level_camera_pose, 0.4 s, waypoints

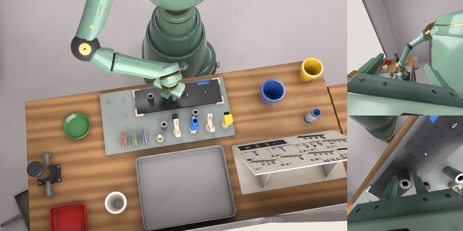R -8 1311 493, 0 100 0, 90 1 -44, 39. L 315 845 693, -95 7 -30, -25 42 87, 110. Base. Camera 1367, 1 96 30, 100 -1 0
R498828373500600500590501456039 L579711423405507470475542587110 B500500500

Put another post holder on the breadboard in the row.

R498818372500600500593500464039
